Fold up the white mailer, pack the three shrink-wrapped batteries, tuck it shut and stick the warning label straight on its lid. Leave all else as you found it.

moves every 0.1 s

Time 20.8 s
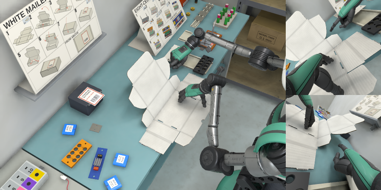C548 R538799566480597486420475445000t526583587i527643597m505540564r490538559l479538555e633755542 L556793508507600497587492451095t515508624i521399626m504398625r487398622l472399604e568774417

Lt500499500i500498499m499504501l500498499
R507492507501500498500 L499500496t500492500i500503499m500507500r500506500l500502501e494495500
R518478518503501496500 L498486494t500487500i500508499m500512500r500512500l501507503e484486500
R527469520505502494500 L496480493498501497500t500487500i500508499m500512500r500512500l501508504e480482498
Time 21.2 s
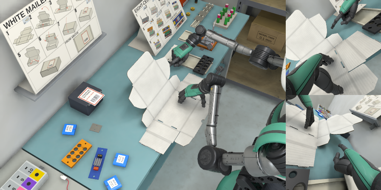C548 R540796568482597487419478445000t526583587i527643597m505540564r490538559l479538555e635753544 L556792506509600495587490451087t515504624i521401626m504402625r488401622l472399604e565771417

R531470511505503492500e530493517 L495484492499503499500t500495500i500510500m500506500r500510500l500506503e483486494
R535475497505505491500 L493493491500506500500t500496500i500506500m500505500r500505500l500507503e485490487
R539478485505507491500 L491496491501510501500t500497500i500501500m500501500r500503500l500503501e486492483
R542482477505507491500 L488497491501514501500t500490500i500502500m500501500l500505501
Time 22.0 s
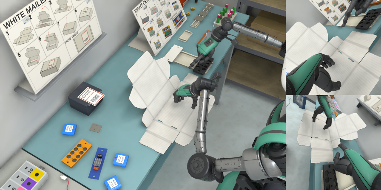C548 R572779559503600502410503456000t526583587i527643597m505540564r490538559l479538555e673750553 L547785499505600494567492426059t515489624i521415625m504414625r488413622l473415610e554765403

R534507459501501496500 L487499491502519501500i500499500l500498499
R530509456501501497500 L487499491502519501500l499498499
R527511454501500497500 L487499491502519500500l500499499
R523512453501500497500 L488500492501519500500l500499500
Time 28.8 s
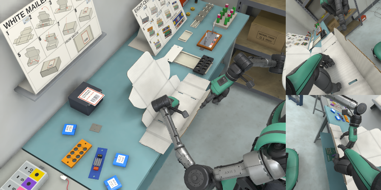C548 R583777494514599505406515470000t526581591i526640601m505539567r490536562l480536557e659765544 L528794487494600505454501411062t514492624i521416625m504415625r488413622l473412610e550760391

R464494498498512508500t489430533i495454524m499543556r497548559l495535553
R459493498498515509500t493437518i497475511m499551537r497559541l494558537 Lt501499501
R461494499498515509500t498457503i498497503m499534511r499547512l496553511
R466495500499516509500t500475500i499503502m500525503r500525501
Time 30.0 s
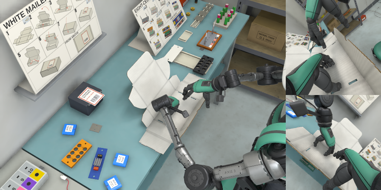C548 R556779494489599504409488539095t515491624i521601626m504602625r487603622l472602604e642772532 L528794487494600504454501411062t514492624i521416625m504415625r488413622l473412610e550760391

R500522504501516501500
R500514503e501503497
R499505502500503500500e500499501
R498501501
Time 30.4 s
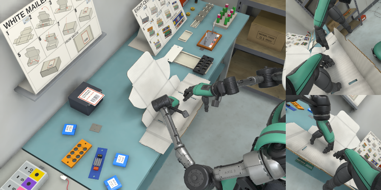C548 R556783495489599506414487549095t515491624i521601626m504602625r487603622l472602604e643774530 L528794487494600504454501411062t514492624i521416625m504415625r488413622l473412610e550760391

hold
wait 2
R498501502
R497502502
hold
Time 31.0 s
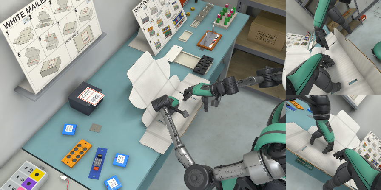C548 R556784495489599506414487549095t515491624i521601626m504602625r487603622l472602604e643774530 L528794487494600504454501411062t514492624i521416625m504415625r488413622l473412610e550760391

hold
R498503501
R497515501
R496528502
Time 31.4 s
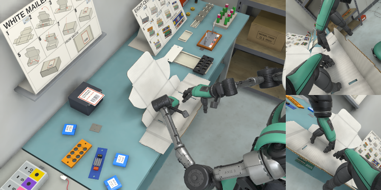C548 R556786495489599506414487549095t515491624i521601626m504602625r487603622l472602604e644775530 L528794487494600504454501411062t514492624i521416625m504415625r488413622l473412610e550760391

R495528503
R494520504
R493510504
R491503504
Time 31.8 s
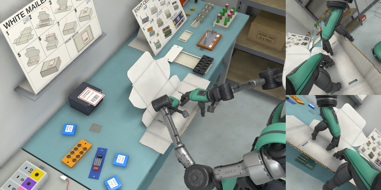C548 R554794496489599506414487549096t515491624i521601626m504602625r487603622l472602604e647776529 L528794487494600504454501411062t514492624i521416625m504415625r488413622l473412610e550760391

R488499506
R486498508500500499500
R483497510499500498500t500502501
R482498511499500497500
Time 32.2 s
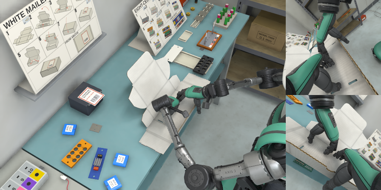C548 R548792500490599505414489549096t515490624i521601626m504602625r487603622l472602604e643775529 L528794487494600504454501411062t514492624i521416625m504415625r488413622l473412610e550760391

R487502507498500495500
R494506503496500493500t501502501
R499510500495500491500e493498499
R501513499495500490500
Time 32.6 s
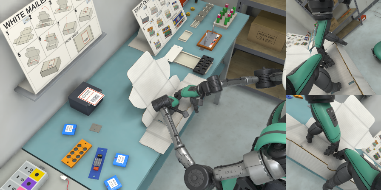C548 R547794500500600500413501549095t515492624i521601626m504602625r487603622l472602604e639774528 L528794487494600504454501411062t514492624i521416625m504415625r488413622l473412610e550760391

R500510500t500501500
R501510500498500496500
hold
Rm500498502
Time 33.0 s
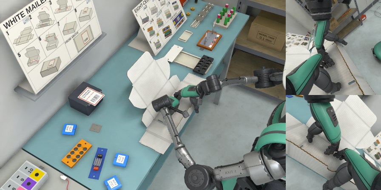C548 R547794500502600499413502549096t515493624i521602625m504604624r487603622l472602604e638774528 L528794487493600504454501411062t514492624i520416625m504415625r488413622l473412610e550760391

hold
Rt500499500m500497503 L498502501500500500500
hold
Rm501497503
Rt500501500m501497503
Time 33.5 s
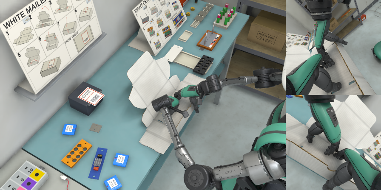C548 R547794500501600499413502549096t515491624i521602626m504603625r487603622l472602604e638774528 L528794487493600504454501411062t515492624i521415625m504415625r488413622l473412610e550761391

hold
L499501501
Rt500501500
hold
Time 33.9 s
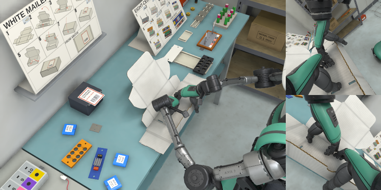C548 R547794500501600499413501549095t515492624i521602626m504603626r487603622l472602604e639774528 L528793487493600504454501411062t515492625i521415625m504415625r488413622l473412610e550760391

hold
R502508499 Li500499500l500498499
R503505499t500502500 Lt500501500m500499500l500499499
R503505499t500503500m501496501 Lt500502500i500498500m500498500r500499500l500498499
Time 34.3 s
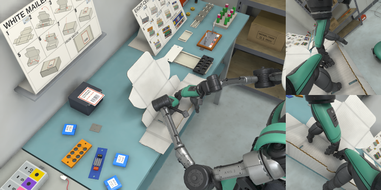C548 R548794500502600499413502549095t515493624i521602626m504605626r487603622l472602604e638774528 L528793488493600504454501411063t515492625i521415625m504414625r488413622l473414610e550761391

R503507499t500503500 L499502500i500497500r500498500
R503509499m500494501 L499506499t500503500m500498500
R502511499m500493501 L499509498499500499500
Rm500491501 L499505498t500503500
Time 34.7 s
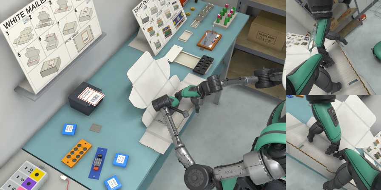C548 R548794500502600499413502549094t516495624i521602626m504607625r487603622l472602604e639774528 L528794488493600504454500411065t515492624i520412625m504412625r488412622l474414610e550760391

R501511500 L498497498t500504500
Rm500489502 L497488497t501505500i501500501
R502510499m500489502 L495478497t501502500
Rm501489502 L494473495t500499500
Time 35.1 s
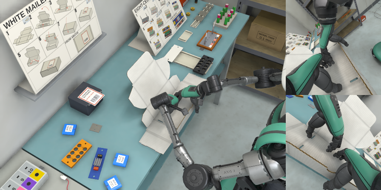C548 R548794500501600499413502549093t515495624i521601626m504606624r487603622l472602604e639774528 L527787486494600503454500411069t515496625i521412626m504412625r488412622l474414610e549759390

Rm501488502 L492471492500499500500
Rm501487502 L487472482499495498500
Rm501486503 L482473473498492497500
Ri501502499 L479474467498489496500
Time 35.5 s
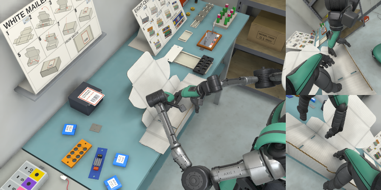C548 R548794500501600499413502549093t515495624i521601626m504606624r487603622l472602604e639774528 L521775477496600502461500408068t515495624i521412626m504412625r488412622l474414610e546754386

Rm501485503 L479477466498488495500
L486487478499492496500
Rm501484503 L494496493
Ri500504498
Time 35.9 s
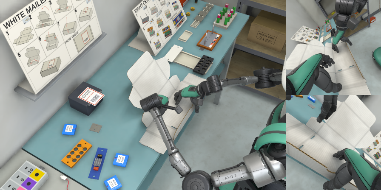C548 R548794500501600499413501549092t515495624i521600626m504605625r487603622l472602604e639774528 L517770469500600501470501405068t515495624i521412626m504412625r488412622l474414610e546752380

Ri500505498m501483503
Ri500504498
Ri500503499m500482502
L498501500
L498501501
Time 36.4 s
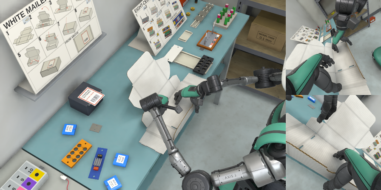C548 R547794500501600499413501549092t515495624i521599626m504604625r487603622l472602604e639774528 L517771469500600500470500405068t515495624i521412626m504412625r488412622l474414610e546752380

Ri500503499m501481501
Rt501501500
L499501500
hold
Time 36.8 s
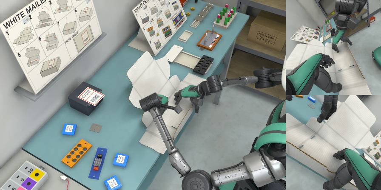C548 R547794500501600499413501549090t516496624i521600626m504601625r487603622l472602604e639774528 L517771470500600500470500405068t515495624i521412626m504412625r488412622l474414610e546752380

Rt500501501m501484502
Ri500504499 Lt500491500i500493500m500509500r500509500l496496499
Lt500475500i500487498m499508502r499511501l495504501
Rt500501500i500503499m500487502 Lt499475500i501486498m499512499r497514499l498513503
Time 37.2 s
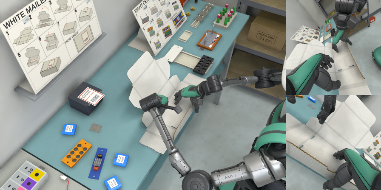C548 R547794500501600499413501549091t516495624i521603625m504600625r487603622l472602604e639774528 L516771469500600500470500405054t515480625i521403625m503419626r487420622l470416611e546752380

Ri501500500 Lt502469494i502486497m500513497r498514498l499513503
Ri500499500m500488502 Lt505468488i503486496m501513497r500513497l500513501
Lt506469486i502486495m501513496r502513496l501513500
Rm500489502 Lt506473482i501489495m501512495r502512496l502513500
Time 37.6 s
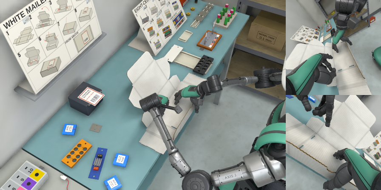C548 R547794500501600499413501549090t516496624i521602625m504600625r487603622l472602604e639774528 L516771469500600500470500405022t519447615i524387621m504433623r486435619l470432613e546752380

Rm500489503 Lt506476479i501492496m501512495r502512495l504512499
Rm500490503 Lt505480480i501495497m501512494r501512494l504512498
Lt504485483i501494496m500511493r501511494l505511497
Rm501491502 Lt502491490i500495496m500511492r501511493l504511496
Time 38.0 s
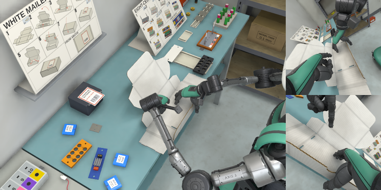C548 R548794500501600499413501549090t516496624i521602625m504600626r487603622l472602604e639774528 L517771469500600500470500405000t525419590i525377616m505450614r488451611l476449610e546752380

Lt501495495i500494495m500510492r502510493l505511496
Rm501491502 Li501492494m500509492r502509492l503510496
Rm500492502 Lt503500500i501490492m500509491r502509492l505506497
Lt504501500i501490492m500508491r502508491l506501499
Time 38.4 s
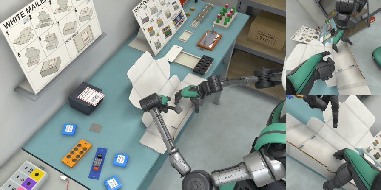C548 R548794500501600500413501549090t516496624i521602625m504600626r487603622l472602604e639774528 L517771469500600500470500405000t527416588i526369609m505460605r490462603l475458608e546752380

Rm500493501 Lt505501500i501491492m500507490r501508491l506501498
Lt505501500i501492492m500507490r501507490l506501499
Rm501494501 Lt504501500i501494493m500506490r500506490l505500499
Lt499500500m500505490r500506490l504501498
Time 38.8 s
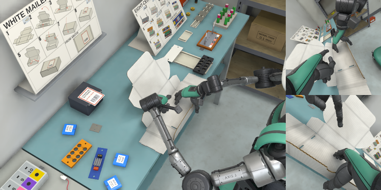C548 R548794500501600499413501549091t516496624i521602625m504601625r487603622l472602604e639774528 L517771469500600500470500405000t534417587i527358599m505470591r491472589l478458607e546752380

Lt496500500m501503491r500505490l503500499
Rm500494502 Lt495499500i500499499m501501493r500503491l503502498
Lm500500495r500501493l503503497
Rm500495502 Lt497500500m500499496r500500495l503503498
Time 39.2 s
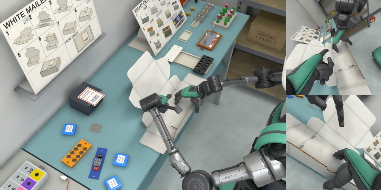C548 R548794500501600499413501549091t516496624i521602625m504601625r487603622l472602604e639774528 L517771469500600500470500405000t529416588i527356597m506472582r491476579l478462604e546752380

Lt498500500m500499496r500499495l503502497
Lm500499496r500499496l503502497
Lt499500500m500498496r500499496
Rm500496502 Lm500498496r500498496l504503497
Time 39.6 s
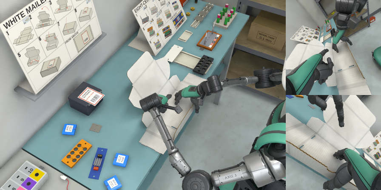C548 R548794500501600499413501549091t516496624i521602625m504601625r487603622l472602604e639774528 L517771469500600500470500405000t527416588i527357597m506470576r491474573l480465601e546752380

Lm500498497r500498496l504502497
Lm500498497r500498497
Lm500498497r500498497l503500498
Rm501497502 Lm500498497r500498497l502500498
Lm500498497r500498497l502500498
Lm500498497r500498497l502500498
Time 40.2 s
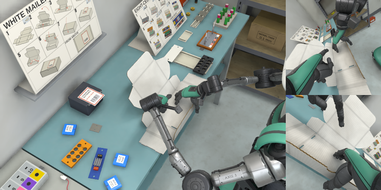C548 R548794500501600499413501549091t516496624i521602625m504601625r487603622l472602604e639774528 L517771469500600500470500405000t526416587i527357597m506466571r491471567l484468596e546752380

Lm500498497r500498497l502500498
Lm500497497r499498497l502500497
Rt499500500 Lm500497497r499497497l502500497
Rm500498502 Lm500497497r499497497l502500497
Lm500497497r500497497l502501497
Lr500497497l502501497
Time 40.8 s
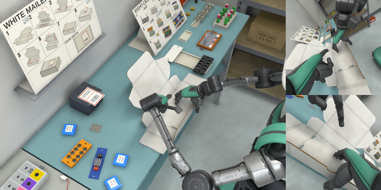C548 R548794499501600499413501549091t515496624i521602625m504602625r487603622l472602604e639774528 L517771469500600500470500405000t526416587i527357597m506461565r490466561l486470591e546752380

Lr500497498l501501497
Rt501500500 Lr500498498l501500497
Ll501500497
Ll501500497
Rm501498502 Ll501500497
Ll501500497
Rm501499502 Ll501500497
Ll501500496
hold
Ll501501496
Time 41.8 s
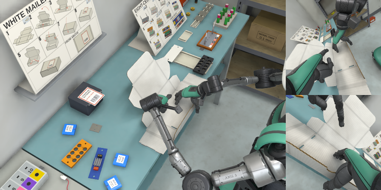C548 R548794499501600499413501549092t515495624i521602625m504602625r487603622l472602604e639774528 L517771469500600500470500405000t526416587i527357597m506460564r490462557l486471581e546752380

Rm500499502 Ll501501496
Ll501501496
Ll501500496
Ll501500496
Ll501500496
Ll502501495
Ll502500495
Ll502500495
Ll501500496
Ll501500496
Ll501500496
Ll501500496
Ll500500496
Rm501500502 Ll500499496
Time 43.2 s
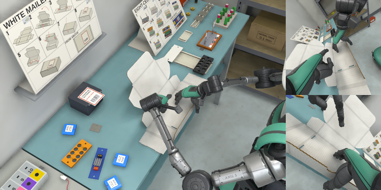C548 R548794499501600499413501549092t515495624i521602625m504602625r487603622l472602604e639774528 L517771469500600500470500405000t526416587i527357597m506460564r491463558l483472570e546752380

hold
Ll501499497
Ll501499497
Ll501499497
Ll500499497
Ll500499497
Ll500499497
Rm500500501 Ll500498497
Ll500498497
Rt501500500 Ll500498497
Ll500498497
Ll500498497
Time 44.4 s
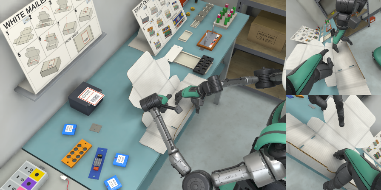C548 R548794499501600499413501549092t516495624i521602625m504602625r487603622l472602604e639774528 L517771469500600500470500405000t526416587i527357597m506460564r491463558l481467560e546752380

hold
Ll500498498
Ll500498498
Rt500501500 Ll500498498
Ll500498498
Ll500498498
hold
Ll500499499
Ll500499499
hold
Rm501500502
hold
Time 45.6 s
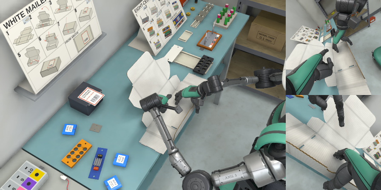C548 R548794499501600499413501549091t516496624i521602625m504602625r487603622l472602604e639774528 L517771469500600500470500405000t526416587i527357597m506460564r491463558l479462554e546752380

L492501493500499500500
L479502476500496500500
R500510500 L468504462500493500500
R500509500 L463507457500493500500
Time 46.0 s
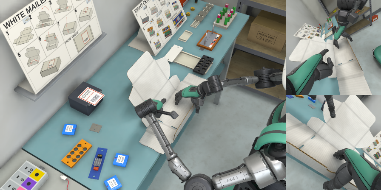C548 R548794499501600499413501549091t516496624i521602625m504602625r487603622l472602604e639774528 L510771460500600501475501403000t526416587i527357597m506460564r491463558l479462554e546751375

L463510459500493500500
L463514463499493500500
L464517471499494500500
L467520483499495500500
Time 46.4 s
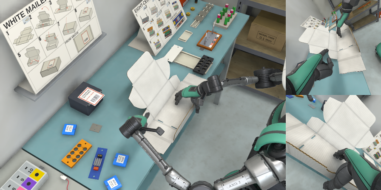C548 R548794499501600499413502549091t516496624i521602625m504602625r487603622l472602604e639774528 L494776445500600501485501401000t526416587i527357597m506460564r491463558l479462554e547750369

L473526496
L479532507
Rt501500500 L484538516e497505521
Rm500500501 L489544524e498507525
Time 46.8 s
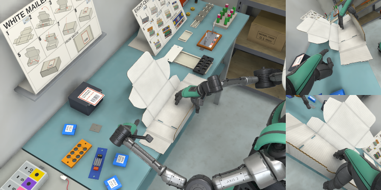C548 R548794499501600499413502549091t516496624i521602625m504602625r487603622l472602604e639774528 L486787445501600500487500401000t526416587i527357597m506460564r491463558l479462554e546751376

L493538523
L497521514
hold
hold
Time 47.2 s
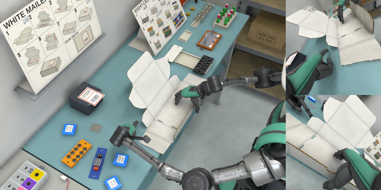C548 R548794499502600499413502549091t517496624i521602625m504602625r487603622l472602604e639774528 L484799452500600500487500401000t526416587i527357597m506460564r491463558l479462554e546753383

hold
hold
hold
hold
hold
hold
hold
hold
hold
Rm500500502
hold
hold
hold
hold
hold
hold
hold
hold
hold
Rm501500501
hold
hold
hold
hold
hold
hold
hold
hold
hold
hold
hold
Rm500501502
hold
hold
hold
hold
hold
hold
hold
Rt501500500m500501501
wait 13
Rt499500500
hold
hold
hold
Rm501501500
hold
